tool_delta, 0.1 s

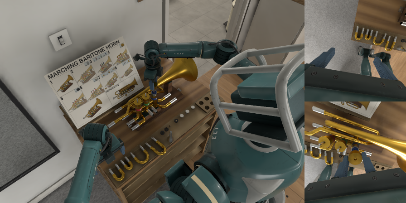R -19 814 723, 1 100 0, 32 0 95, 37. L -184 790 327, 0 100 1, 77 0 64, 110. Base. Camera 1037, -2 80 60, 100 3 0

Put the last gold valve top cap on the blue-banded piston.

R500500500500500500494 L500500500 B500500500
